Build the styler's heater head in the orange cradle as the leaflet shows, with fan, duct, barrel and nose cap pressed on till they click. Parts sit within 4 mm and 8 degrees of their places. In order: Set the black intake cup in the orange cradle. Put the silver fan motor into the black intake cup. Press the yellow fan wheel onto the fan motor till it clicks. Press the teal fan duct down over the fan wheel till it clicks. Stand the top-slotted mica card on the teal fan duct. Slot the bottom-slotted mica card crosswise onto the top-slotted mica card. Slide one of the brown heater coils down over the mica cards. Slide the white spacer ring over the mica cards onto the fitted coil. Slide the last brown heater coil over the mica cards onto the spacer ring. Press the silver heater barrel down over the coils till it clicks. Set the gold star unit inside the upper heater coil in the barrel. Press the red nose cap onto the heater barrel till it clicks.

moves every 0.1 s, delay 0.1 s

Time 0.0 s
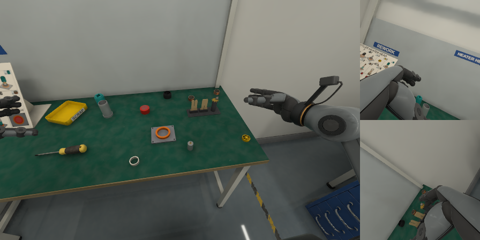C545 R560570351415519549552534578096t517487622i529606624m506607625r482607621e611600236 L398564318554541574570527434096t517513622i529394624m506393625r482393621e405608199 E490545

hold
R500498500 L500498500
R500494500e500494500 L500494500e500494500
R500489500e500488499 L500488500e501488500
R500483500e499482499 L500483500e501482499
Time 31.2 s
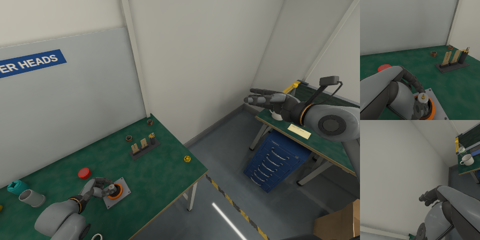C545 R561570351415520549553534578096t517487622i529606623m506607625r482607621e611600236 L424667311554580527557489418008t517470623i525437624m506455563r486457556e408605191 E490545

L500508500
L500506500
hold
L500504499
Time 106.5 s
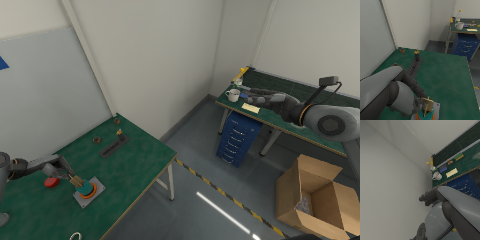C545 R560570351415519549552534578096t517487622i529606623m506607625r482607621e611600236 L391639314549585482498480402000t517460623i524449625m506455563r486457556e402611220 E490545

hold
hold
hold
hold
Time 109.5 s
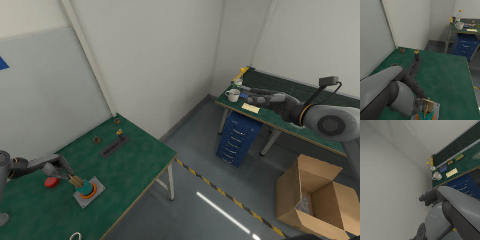C545 R560570351415519549552534578096t517487622i529606623m506607625r482607621e611600236 L391639314550585481498479402000t516463624i524449625m506455563r486457556e402611221 E490545

Lt502509500i502482500m500502507r500503506
Lt501507500i501490498m500501509r500502507
Lt500501500i500499499r500502506
Lt500498500m500499505r500500505
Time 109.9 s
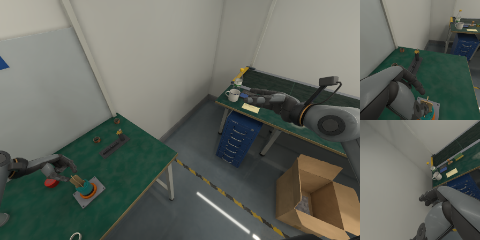C545 R560570351415519549552534578096t517487622i529606623m506607625r482607621e611600236 L391639314550585481498479402008t517471623i525436625m506457572r487460563e402611220 E490545

Li500503500
L499500501r500500502
L498500501t500499500i500501500
hold
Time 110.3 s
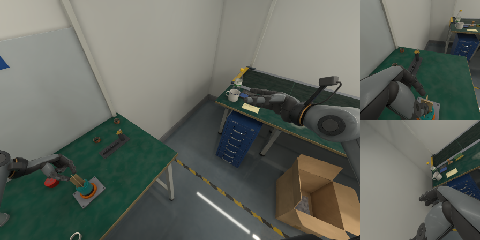C545 R560570351415519549552534578096t517487622i529606623m506607625r482607621e611600236 L391639314550585481498479402005t517469624i525439625m506456575r487460566e402611221 E490545

hold
hold
L500492500t500502500i500497500
L499485499500499500500t500508500i501492500
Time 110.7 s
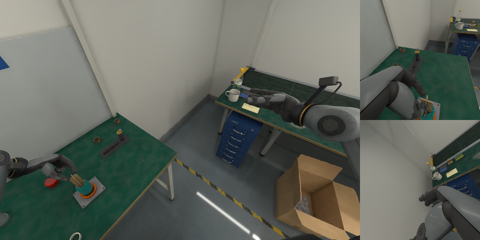C545 R560570351415519549552534578096t517487622i529606623m506607625r482607621e611600236 L390638314550585481498479402005t517469624i525438625m506456575r487460567e402611221 E490545

L492486494501492500500t500513500i501487500
L484492487502484500500t500517500i502484500
L476498482503477500500t500514500i501487500
L471503480503474501500
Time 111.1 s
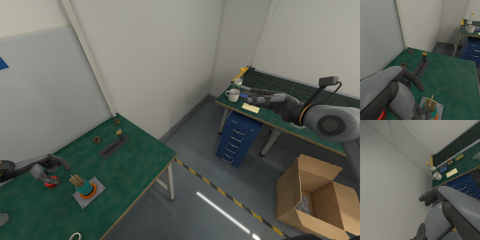C545 R560570351415519549552534578096t517487622i529606623m506607625r482607621e611600236 L384634310552585494519481404030t517485624i526421625m506456575r487460567e404612214 E490545

L470505480503473501500
L471506480503473500500t500501500
L471506480503472500500
L470505480503472501500
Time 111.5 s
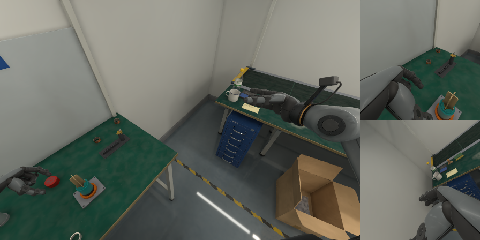C545 R560570351415519549552534578096t517487622i529606623m506607625r482607621e611600236 L371636302549585519557486419035t517489624i527419625m506456575r487460567e414615204 E490545

L471505480503472501500
L471506481503473501500
L471506481503473501500
L473506482503473501500
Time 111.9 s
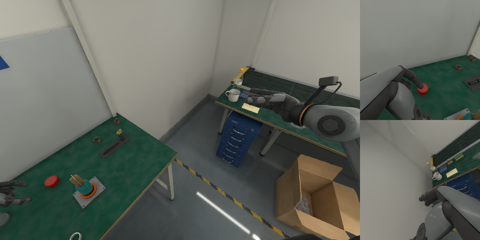C545 R560570351415519549552534578096t517487622i529606623m506607625r482607621e611600236 L358639294535584541585490448035t517489624i527419625m506456575r487460567e424618200 E490545

L479504486502478501500
L485503490501484501500
L491502495501492500500
L497501499500497500500
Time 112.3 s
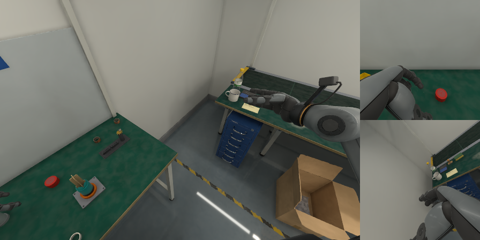C545 R560570351415519549552534578096t517487622i529606623m506607625r482607621e611600236 L350640290523583550595492470035t517489624i527419625m506456575r487460567e430620202 E490545

hold
hold
hold
B502500494
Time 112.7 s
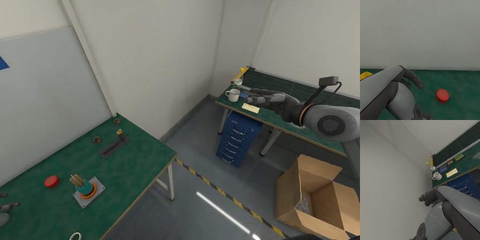C545 R560570351415519549552534578096t517487622i529606623m506607625r482607621e611600236 L350640290523584550595492471035t517489624i527419625m506456575r487460567e430620202 E490545

B507500483
B512500468
R501501502 L501501503 B516499455
L501501503500501500500 B520499445
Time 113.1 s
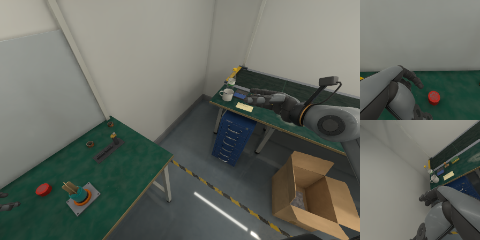C545 R561570351415519549553533578096t517487622i529606623m506607625r482607621e611600236 L351640290523584550595492471035t517489624i527419625m506456575r487460567e431621202 E490545

R502501501 L501500502 B523499438
B525498433
R501500500 L501500501 B527498427
B529498424
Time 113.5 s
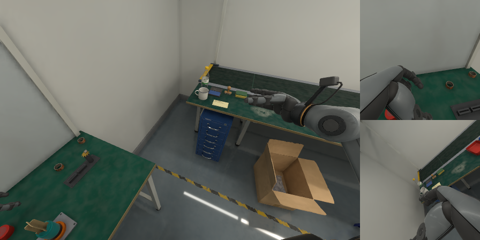C545 R561570351415519549553533578096t517487622i529606623m506607625r482607621e611600236 L351640290523583550595492470035t517489624i527419625m506456575r487460567e430620202 E490545

B529498424
B528498425
B527498428
B525498434
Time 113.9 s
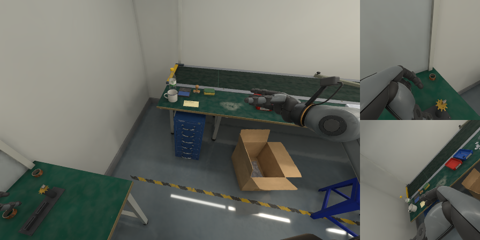C545 R561570351415520549553534578096t517487622i529606623m506607625r482607621e611600235 L351640290523584550595492470035t517489624i527419625m506456575r487460567e430620202 E490545

L500499499 B522498443
B519499453
R499499499 B515499464
L499500498 B510499474
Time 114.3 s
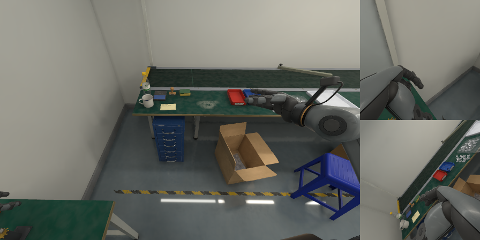C545 R561570351415519549552534578096t517487622i529606623m506607625r482607621e611600235 L351640290523584550595492470035t517489624i527419625m506456575r487460567e430620202 E490545

B505499485
R499499498 L499499496
hold
hold
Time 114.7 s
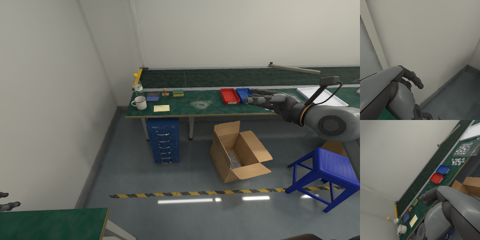C545 R560570351415519549552534578096t517487622i529606623m506607625r482607621e611600236 L350640290523584550595492470035t517489624i527419625m506456575r487460567e430620202 E490545

hold
R500501502
hold
hold
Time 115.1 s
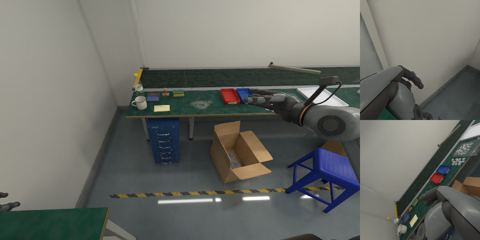C545 R560570351415519549552534578096t517487622i529606623m506607625r482607621e611600236 L350640290523584550595492470035t517489624i527419625m506456575r487460567e430620202 E490545

hold
hold
hold
B500500500 E508501
E531505
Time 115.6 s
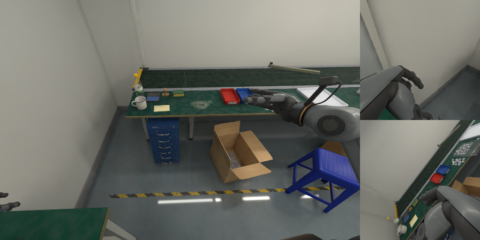C545 R561570351415519549553534578096t517487622i529606623m506607625r482607621e611600235 L351640291523583550595492469035t517489624i527419625m506456575r487460567e430620202 E491545

E564511
E596516
E618520
E623521
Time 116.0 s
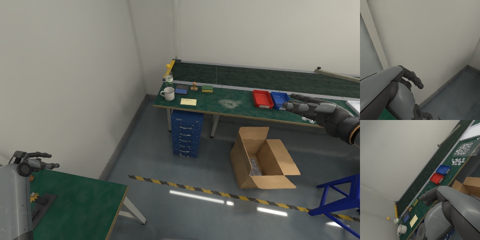C548 R598569324437519575576534555096t517487622i529606623m506607625r482607621e606599199 L380639339539583539579492439035t517489624i527419625m506456575r487460567e425619229 E510548

E610519
E582514
hold
hold
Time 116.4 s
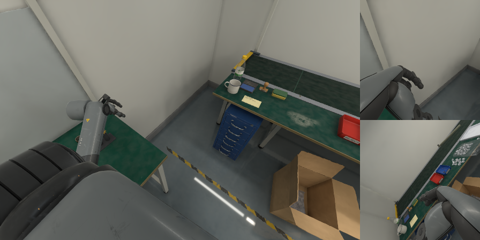C552 R627568280471519594592534521096t517487622i529606623m506607625r482607621e586597161 L432637378551583521549492413035t517489624i527419625m506456575r487460567e430618260 E533552

hold
hold
hold
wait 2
L493486504500494499500
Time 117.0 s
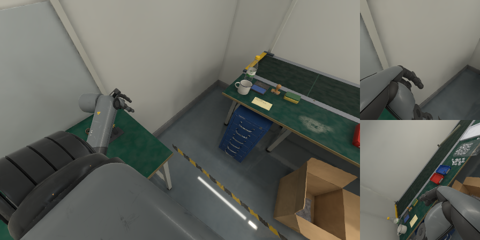C552 R628568277473519594592534519096t517487622i529606623m506607625r482607621e584597159 L435637380551583520547492412035t517489624i527419625m506456575r487460567e431618262 E535552

L486471508501488499500
L480458512501483499500
L476451514501479498500
L475446515502477498500
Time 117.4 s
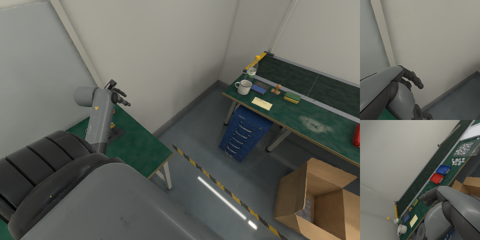C552 R628568277473519594592534519096t517487622i529606623m506607625r482607621e584597159 L428624385548582530563492423035t517489624i527419625m506456575r487460567e432618270 E535552

L475447515502477498500
L474451515501477498500
L473462514501477499500
L474492510502478499500
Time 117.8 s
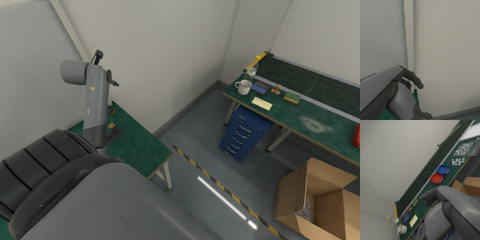C552 R628568277473519594592534519096t517487622i529606623m506607625r482607621e584597159 L417602391537580547585491449035t517489624i527419625m506456575r487460567e432616286 E535552

L476523505502479499500e509505495
L480545500502481500500e513509482
L482556498502484500500e516511478
L484561498502485500500e518510481
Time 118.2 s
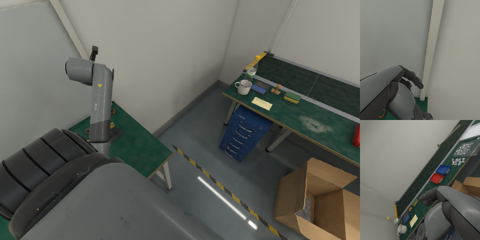C552 R628568277473519594592534519096t517487622i529606623m506607625r482607621e584597159 L406613393522578558597491476035t517489624i527419625m506456575r487460567e437619281 E535552

L485562499502485500500e509506483
L485561499502485500500e503502487
L483561499502484500500e498500492
L483561498502484499500e498499499
